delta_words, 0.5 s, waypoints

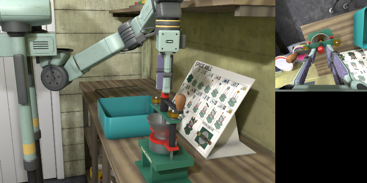R 78 175 742, 0 100 0, -3 0 100, 31. Base. Camera 448, 0 25 97, 100 -1 0

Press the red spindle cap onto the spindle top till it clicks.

R up 4 close 31 B500500500
